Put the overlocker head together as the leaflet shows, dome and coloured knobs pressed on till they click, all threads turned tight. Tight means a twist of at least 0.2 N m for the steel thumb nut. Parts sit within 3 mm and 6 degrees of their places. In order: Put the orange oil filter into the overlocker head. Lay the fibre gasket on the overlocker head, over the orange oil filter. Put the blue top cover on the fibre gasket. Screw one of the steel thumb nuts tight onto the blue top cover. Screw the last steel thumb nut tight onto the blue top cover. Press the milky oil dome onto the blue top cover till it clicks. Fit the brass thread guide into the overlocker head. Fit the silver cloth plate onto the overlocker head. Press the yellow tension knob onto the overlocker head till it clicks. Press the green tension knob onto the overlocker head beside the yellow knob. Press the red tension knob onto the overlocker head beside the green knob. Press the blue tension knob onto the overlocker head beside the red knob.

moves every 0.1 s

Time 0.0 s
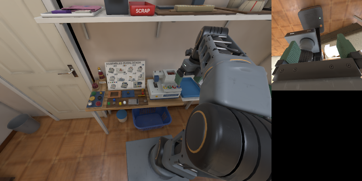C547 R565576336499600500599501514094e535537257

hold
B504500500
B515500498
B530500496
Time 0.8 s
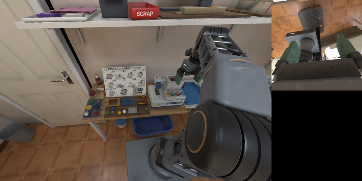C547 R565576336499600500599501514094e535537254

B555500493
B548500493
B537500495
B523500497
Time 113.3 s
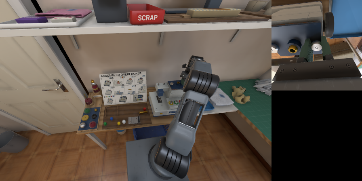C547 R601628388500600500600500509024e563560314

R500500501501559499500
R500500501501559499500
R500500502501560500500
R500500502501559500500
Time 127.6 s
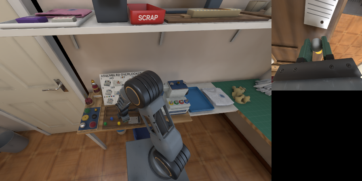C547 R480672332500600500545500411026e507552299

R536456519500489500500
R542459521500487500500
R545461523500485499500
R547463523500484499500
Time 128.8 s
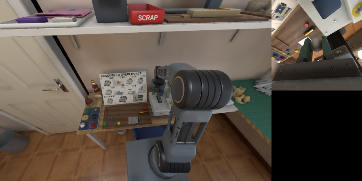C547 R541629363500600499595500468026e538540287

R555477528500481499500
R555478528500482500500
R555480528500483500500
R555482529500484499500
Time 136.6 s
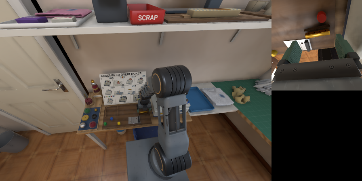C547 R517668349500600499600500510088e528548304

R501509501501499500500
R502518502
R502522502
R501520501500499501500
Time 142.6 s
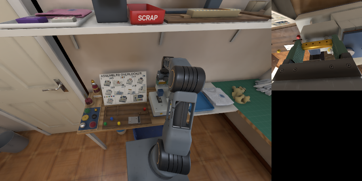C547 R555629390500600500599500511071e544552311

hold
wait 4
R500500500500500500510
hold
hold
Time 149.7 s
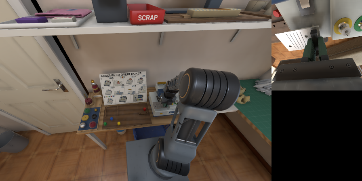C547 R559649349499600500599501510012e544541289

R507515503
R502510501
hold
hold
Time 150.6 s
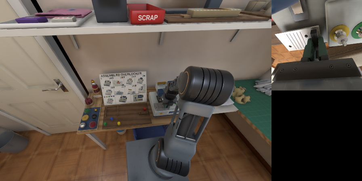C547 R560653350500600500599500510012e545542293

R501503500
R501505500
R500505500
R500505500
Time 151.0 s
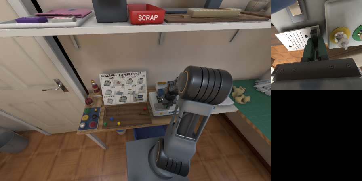C547 R561655350500600500599500510012e546543294

R500505500
R500505500
R500505500
R500505499
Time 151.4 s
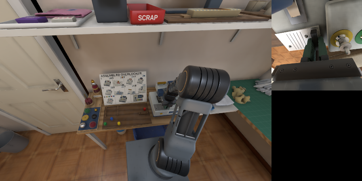C547 R561658350500600500599500510012e546544296

R500505500
R500500500
hold
hold
hold
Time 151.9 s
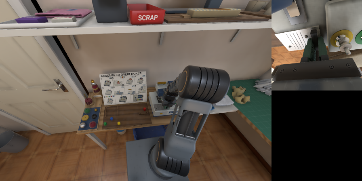C547 R561658350500600500599500510012e546544296

hold
hold
R500500500500500500510
R500500500500500500508
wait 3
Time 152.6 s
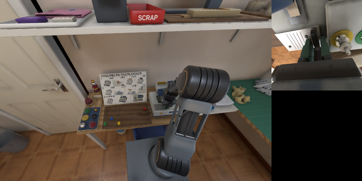C547 R561658350500600500599500510020e546544296

hold
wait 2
R499492499
R495485498
R483486495
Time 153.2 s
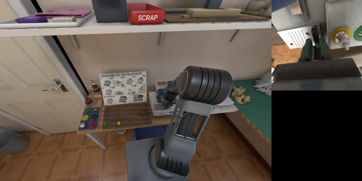C547 R560655349500600500599500510020e545542294

R469491493500500500520
R454496489
R444500486
R438502485
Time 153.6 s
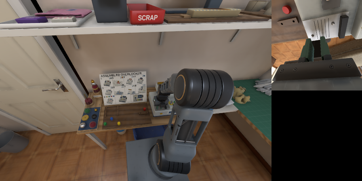C547 R542652345500600500599500510020e539540288

R438504485
R437505484
R437506484
R437508484
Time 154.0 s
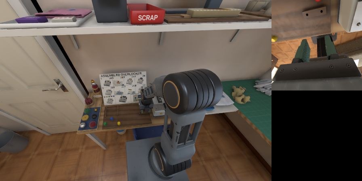C547 R515654338501600500599499510040e531540286

R437509484
R437510484
R438511485
R439515485
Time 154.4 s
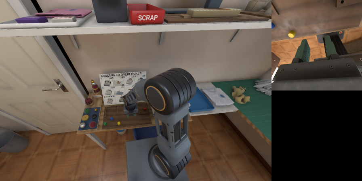C547 R489658332501600500599499510040e520542289

R441518486
R452521489
R464524491
R479524495
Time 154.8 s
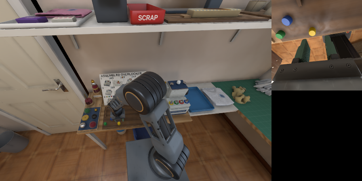C547 R468667326501600500599499510040e505549293

R491520499
R498512500
hold
hold
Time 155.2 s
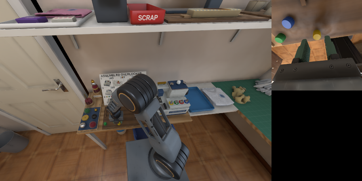C547 R466673326500600500599500510040e501552295

hold
R501509501
R501517501
R500521501
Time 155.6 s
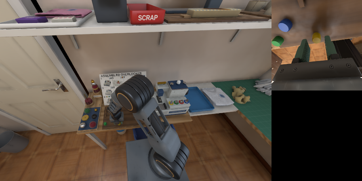C547 R466677326500600500599500510040e500554297

R500520501
R500516500
R500511500
R500505500
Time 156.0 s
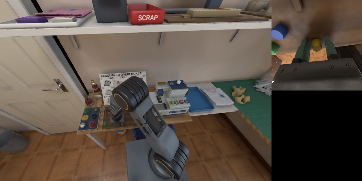C547 R466684326500600500599500510040e496558300

hold
R500500500
R500500500500500500460
hold
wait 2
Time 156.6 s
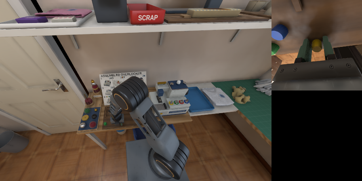C547 R466684326500600500599500510027e496559300

hold
hold
hold
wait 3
R501489500
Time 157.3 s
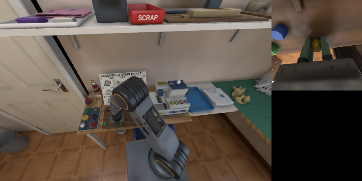C547 R466683326500600500599500510022e496559300

R503479501
R513472503
R525470507
R538469511
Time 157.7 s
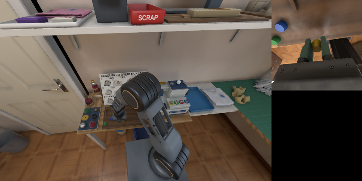C547 R473671328500600500599500510022e504551296

R547471513
R552474515
R554476515
R556477516
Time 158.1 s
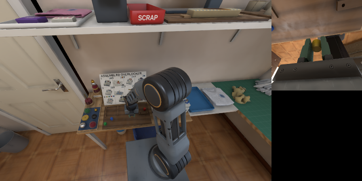C547 R495660334499600500599501510022e520543291

R556478516
R556479516
R556481515
R556482516
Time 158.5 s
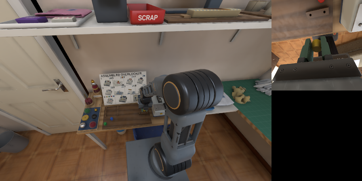C547 R519651341499600500599501510022e532539285

R557481517
R557482516
R557483516
R557484516
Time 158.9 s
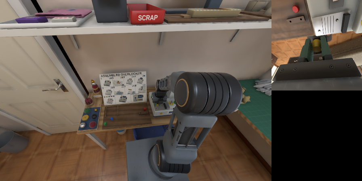C547 R543643348499600500599501510022e538539283

R557485517
R555487516
R549490514
R541495512
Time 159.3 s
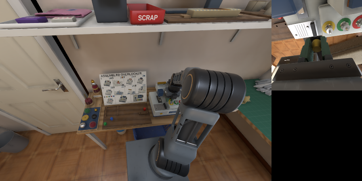C547 R565638354499600500599501510022e544540287

R532500510500501499500
R519507506
R508511503500500499500
R502509501
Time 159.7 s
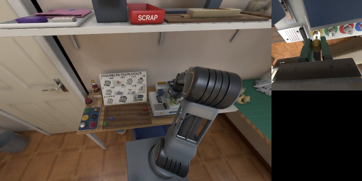C547 R572641356500600500600500510022e548542291

hold
hold
hold
R499500500
R499501500
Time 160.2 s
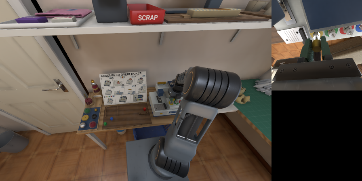C547 R572641356500600500600500510022e548542292

R499503501
R499505501
R500506500
R500506500
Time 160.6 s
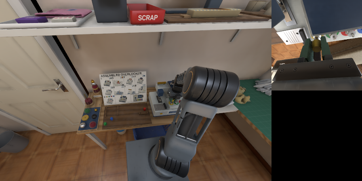C547 R572643356500600500600500510022e548543293

R500505500
R500506500
R500507500
R500506500
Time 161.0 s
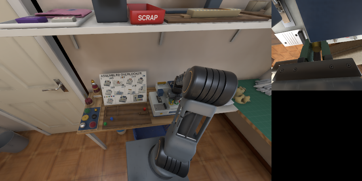C547 R572646356500600500600500510022e549543294

R499505500
R499506500
R499509500
R500511500
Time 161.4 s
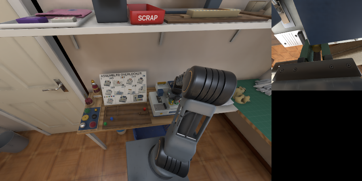C547 R572646357501600501600499510022e549543295

R500514500
R499515500
R500500501
hold
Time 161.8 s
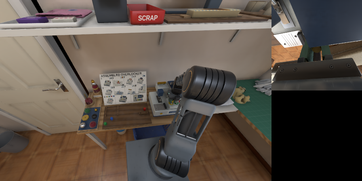C547 R572647357500600500600500510023e549543295

hold
hold
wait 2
R499498500
hold
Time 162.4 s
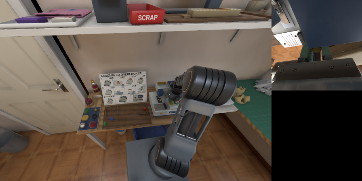C547 R572647356500600500600500510022e549543294

R499497500
hold
hold
R500500500
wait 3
R500500500500500500511
hold
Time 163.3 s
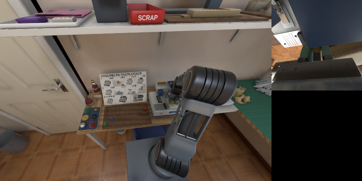C547 R572647356500600500600500510022e549543295

hold
hold
hold
hold
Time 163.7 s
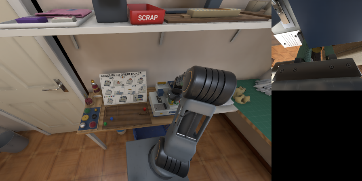C547 R572647356500600500600500510033e549543295

hold
hold
R499488500
R498477499
R492475498
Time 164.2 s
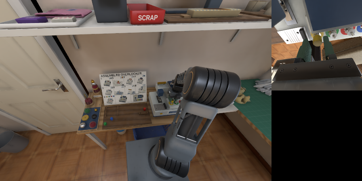C547 R571641356500600501600500510033e548542292

R484480497500500500506
R469488493
R454494489
R445500488
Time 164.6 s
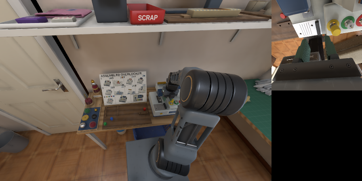C547 R556636353501600500600499510039e542539285

R442504487
R440507486
R440508486
R439510487
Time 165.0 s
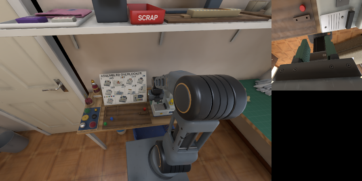C547 R531639347501600500600499510039e537538280

R439511487
R440512486
R440512487
R440513487
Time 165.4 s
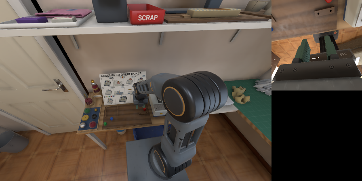C547 R505644341501600500600499510039e531538281

R440514487
R441514487
R440515486
R440516487500499501500
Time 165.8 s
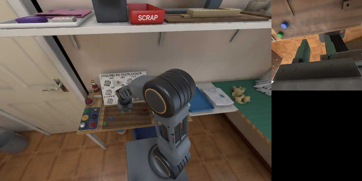C547 R480650335501600500600499510039e520541286

R440518487
R441519487
R442520487
R444521487
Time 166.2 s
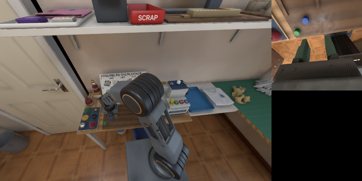C547 R455658330501600500599499511039e505548291

R447523488
R456525490
R467526493500500502500
R482523497
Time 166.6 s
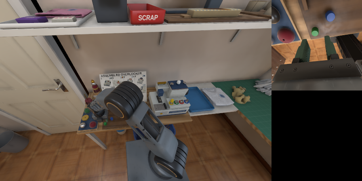C547 R438668326500600500599500511039e491558293

R493519500
R498512500
R500504500500500500500
hold
hold
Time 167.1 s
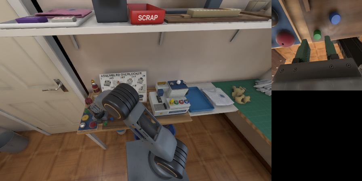C547 R437672326500600500599500510039e488562295

R500509500
R501519500
R501523500
R501521500
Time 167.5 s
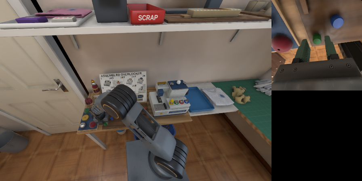C547 R438678326500600500599500510039e486565296

R500517500
R500512500
R500506500
hold
